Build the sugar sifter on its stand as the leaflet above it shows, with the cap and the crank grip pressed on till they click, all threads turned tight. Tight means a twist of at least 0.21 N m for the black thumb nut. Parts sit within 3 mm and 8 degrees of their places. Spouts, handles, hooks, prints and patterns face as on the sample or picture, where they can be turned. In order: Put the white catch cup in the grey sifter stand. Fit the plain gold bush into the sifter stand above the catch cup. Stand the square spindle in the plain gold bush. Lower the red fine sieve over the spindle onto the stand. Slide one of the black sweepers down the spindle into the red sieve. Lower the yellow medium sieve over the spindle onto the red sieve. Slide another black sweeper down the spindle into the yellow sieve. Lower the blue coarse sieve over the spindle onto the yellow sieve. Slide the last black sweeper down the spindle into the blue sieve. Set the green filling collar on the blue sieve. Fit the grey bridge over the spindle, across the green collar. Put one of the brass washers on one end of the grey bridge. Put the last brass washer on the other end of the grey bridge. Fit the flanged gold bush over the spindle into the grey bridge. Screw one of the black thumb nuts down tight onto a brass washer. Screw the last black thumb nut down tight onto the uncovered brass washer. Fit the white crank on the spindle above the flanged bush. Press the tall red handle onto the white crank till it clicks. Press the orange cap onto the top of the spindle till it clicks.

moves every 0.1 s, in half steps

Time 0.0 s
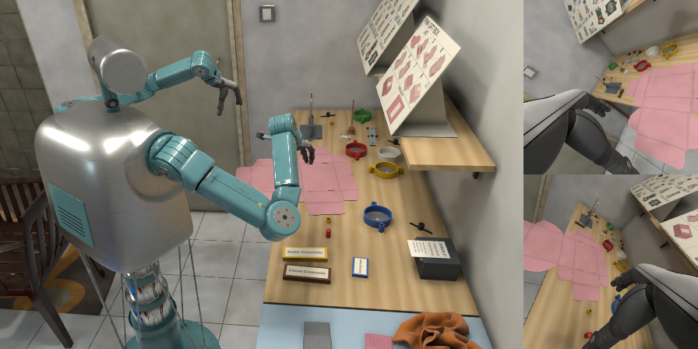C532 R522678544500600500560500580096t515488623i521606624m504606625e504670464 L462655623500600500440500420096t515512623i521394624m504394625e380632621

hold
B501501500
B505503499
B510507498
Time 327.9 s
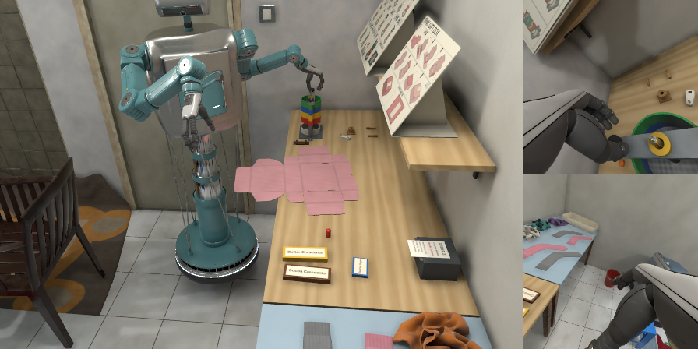C532 R447647545528595488465498406096t515483620i521610623m504611622e382638595 L558693766503600500408503460037t520481625i524430626m507429625e466667770

L454502544i500499500
L444502509t493493499i500499500
L476502455t498497499
L520500423t500499500
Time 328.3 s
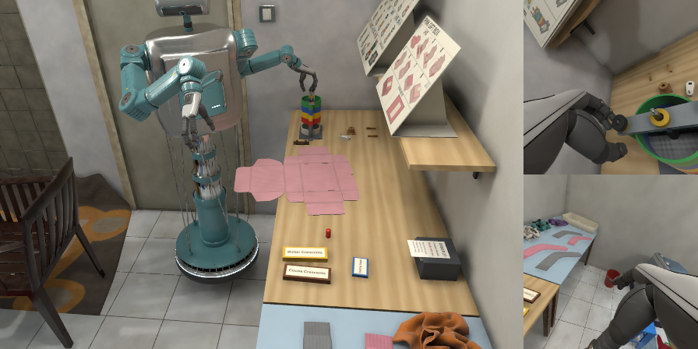C532 R447646546528595488465498406096t515483620i521610623m504611622e383638595 L551693765504600502409504459037t515477624i523422626m506428625e457666769

L548500446i501507499
L550500498i500506499
L522498549i500501500
L491498564
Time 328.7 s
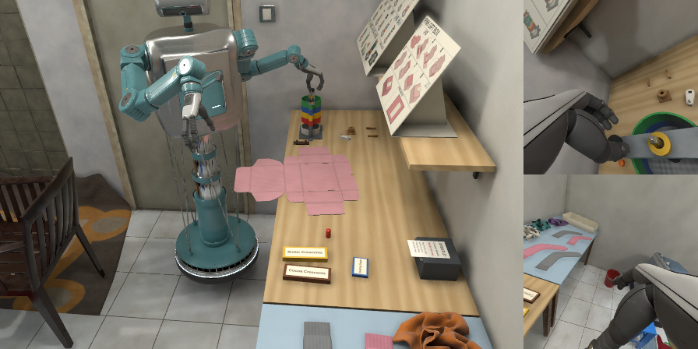C532 R447647545528595488465498406096t515483620i521610623m504611622e382638595 L558693766503600500408503460037t521482625i524429625m506429625e466668770

L484498549
L493500526t493493499
Lt496493499
hold
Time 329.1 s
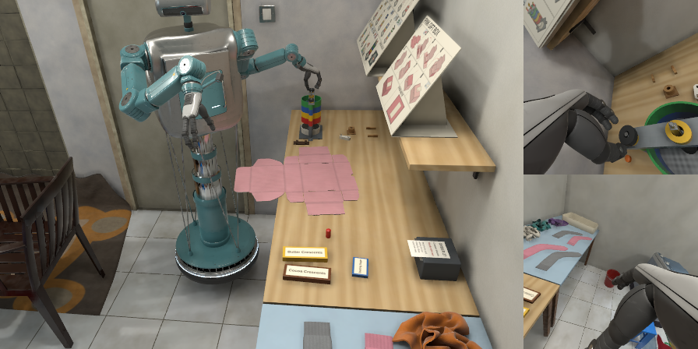C532 R447647545528595488465498406096t515483620i521610623m504611622e382638595 L556693771504600501409504460033t513477624i524429626m506429625e462666771

hold
Lt501498500
L496500500t502500500
L472502495t502501500
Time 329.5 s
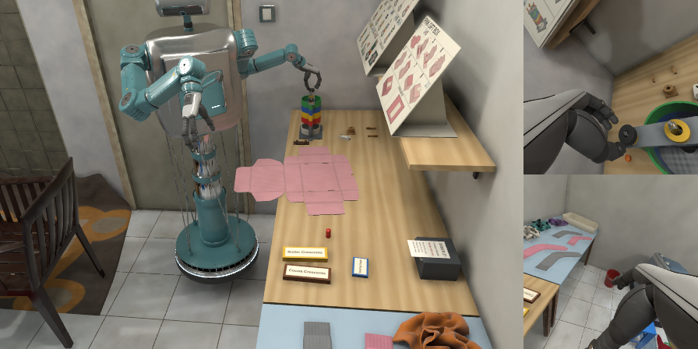C532 R447647545528595488465498406096t515483620i521610623m504611622e382638595 L555693771504600501408504460031t514475624i524429626m506429625e462666771

L453502484t502502500e450486496
L476502449e484498497
L517500425
L548502448i500507499
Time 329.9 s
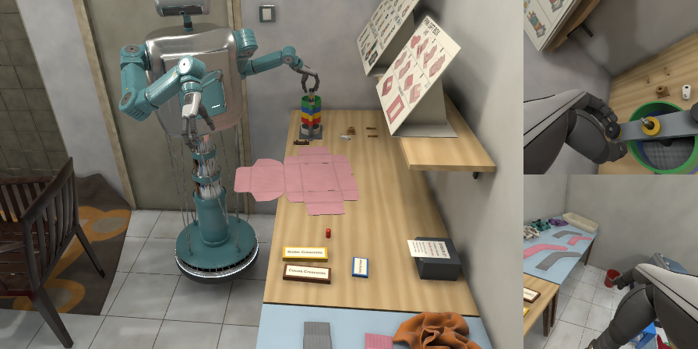C532 R447646546528595488465498406096t515483620i521610623m504611622e382638595 L554694761504600501409504459037t515477624i524427626m506424626e460666770

L550500498i500506499
L522498549i500501499
L485498565i500500501
L454500544i500499500
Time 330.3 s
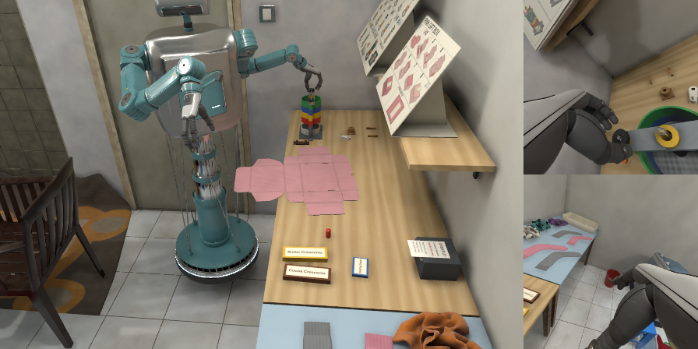C532 R447647545528595488465498406096t515483620i521610623m504611622e382638595 L555693769503600501409503460038t518482625i524429626m506429625e463665772

L446502508t493493499
L476502453t498497500
L517500425
L548500448t501500500i500507499
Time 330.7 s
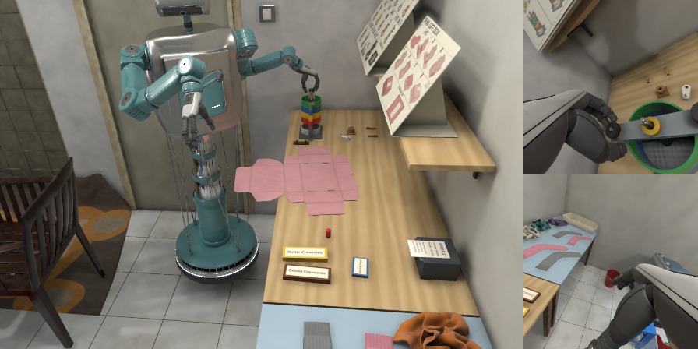C532 R447646546528595488465498406096t515483620i521610623m504611622e383638595 L553694761504600501409504459037t515477624i524427625m506424626e460667769

L550500498i500506500
L522498547i500502500
L487500563i500500501
L454502544i500499500
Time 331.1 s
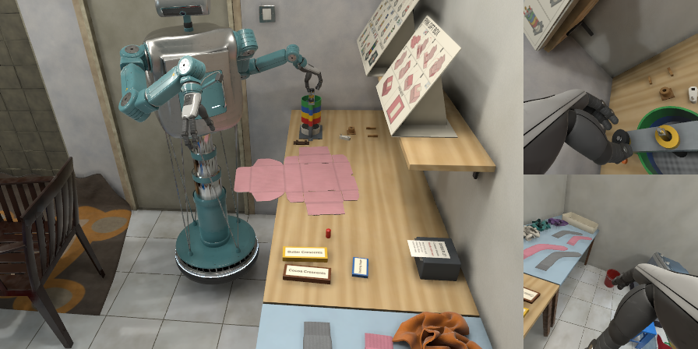C532 R447647545528595488465498406096t515483620i521610623m504611622e382638595 L555694769503600501409503460038t518482625i524429626m506429625e463666771

L444502509t493493499
L476502455t498497500
L520500423
L548500448i500507499
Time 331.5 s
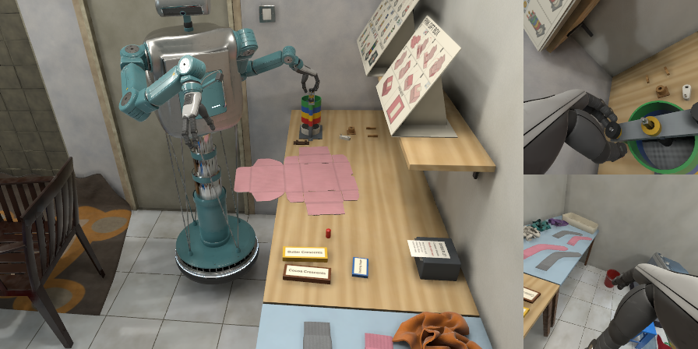C532 R447646546528595488465498406096t515483620i521610623m504611622e383638595 L554694761504600501409504459037t515477624i524427626m506424626e460668769

L550500496i500506499
L522498547i500502500
L487498563
L454500546i500499500
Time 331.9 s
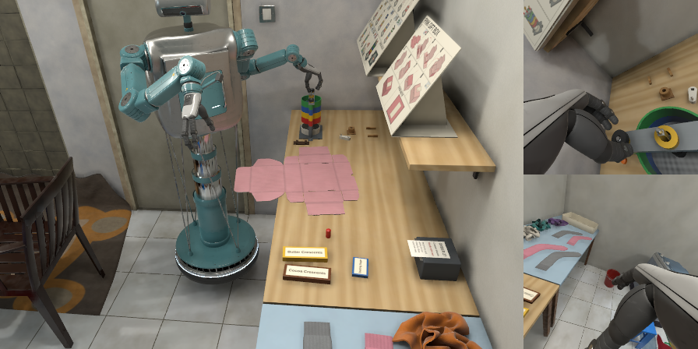C532 R447647545528595488465498406096t515483620i521610623m504611622e382638595 L555694769503600501409504460037t519482625i524430625m506429625e464666771

L443502511t492494499
L476502455
L520502423t500499499
L548500446t501500500i501506500
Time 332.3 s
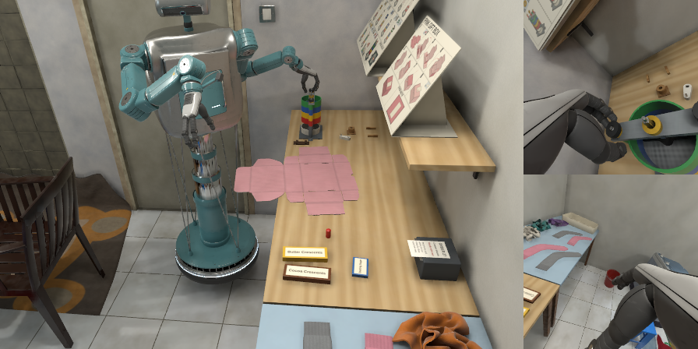C532 R447646546528595488465498406096t515483620i521610623m504611622e383638595 L553694762504600501409504459036t514477624i524427625m506424626e460668768

L552498494i500507499
L522498547i500502500
L489500564
L474500541i500499500
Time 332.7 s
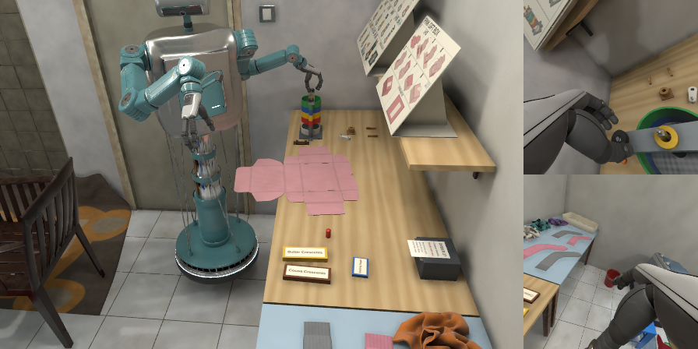C532 R447647545528595488465498406096t515483620i521610623m504611622e382638595 L556694769503600501409503460039t520483625i524430625m506429625e464667770

L476500509502500500500t492493499
L489504479
L499504474t499499500
L503502482
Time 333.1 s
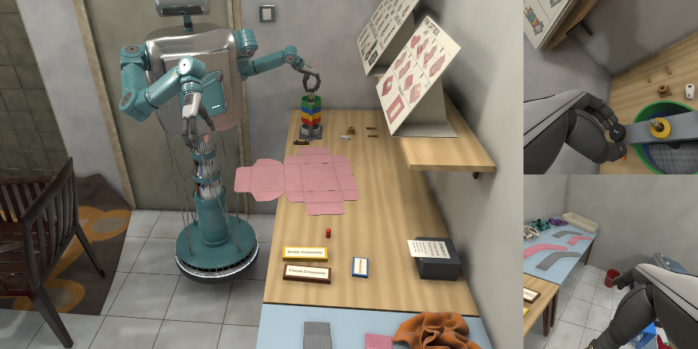C532 R447647545528595488465498406096t515483620i521610623m504611622e382638595 L554694766503600501408504460033t514477624i524429625m506429625e461667769

Lt501500500
L500500500
hold
hold
Lt500495500i500504500m500505500
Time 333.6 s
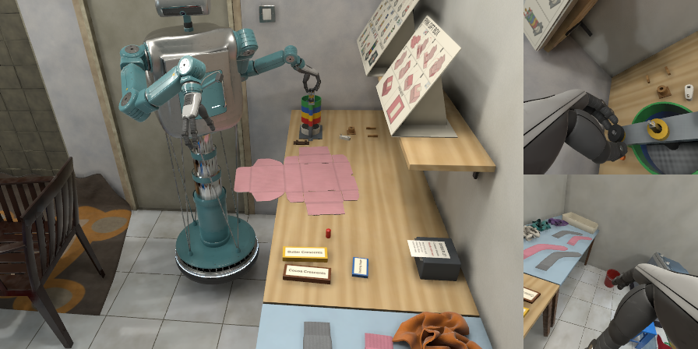C532 R447647545528595488465498406096t515483620i521610623m504611622e382638595 L554694766503600501408504460032t515477624i524429625m506430625e461668769

hold
Lt500495500i500504500m500505500
Lt500496500i500504500m500505500
Lt500501500i500504500m500505500
Lt500499500i500499500m500501500
Lt501487497i499504499m500505498
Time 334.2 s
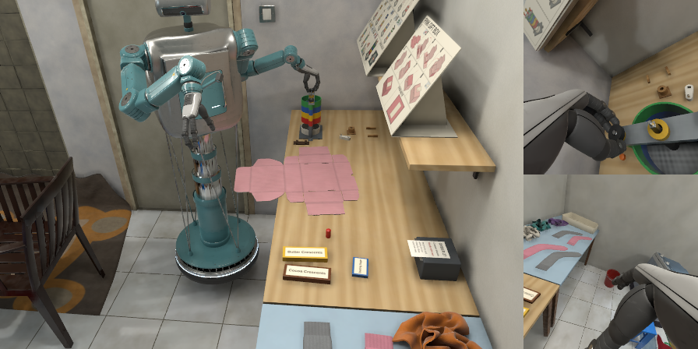C532 R447647545528595488465498406096t515483620i521610623m504611622e382638595 L554694766503600501408504460022t515472625i524434625m506436626e461668769

Lt502475492i498510497m499510495
Lt503468487i498515495m499515493
hold
Lt503470487i498516495m500515493
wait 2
Lt502473489i497514495m499514494
Lt502470487i497515494m499515493
Li497515495
Lt502476491i498512496m499512495
Lt501477492i498511497
Lt502475491i498512496
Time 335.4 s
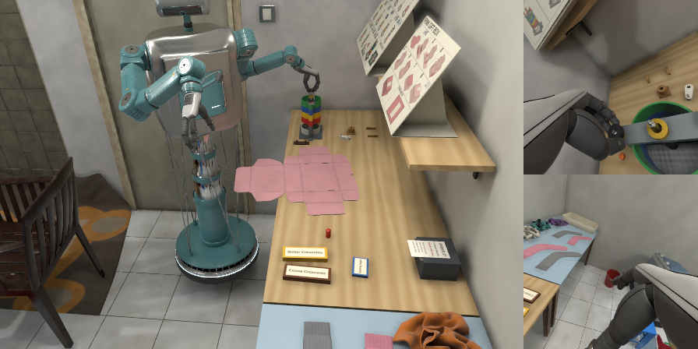C532 R447647545528595488465498406096t515483620i521610623m504611622e382638595 L554694766503600501408503460019t516470624i524435625m506437625e461668769

L500500500500506500500t501478493i498510497m500511496
L500500500500530500500
L500500500502556500500
L500500500502568500500t501474490i498512496m499512495e487470519
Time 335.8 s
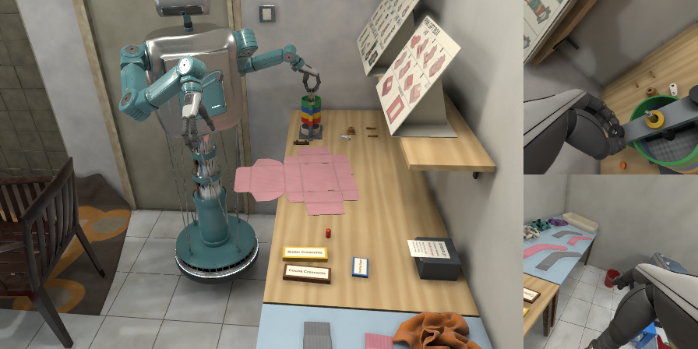C532 R447646545528595488465498406096t515483620i521610623m504611622e382638595 L554694766503600501401503486019t517470624i524435625m506437625e459663772

L500500500502572500500t501472489i498514496m499513494e500494504
L500500498502572500500t501469487i498516495m500515493e514506499
L500500498502572500500t500469487e524504503
L500500498502564500500t499470487e532508501
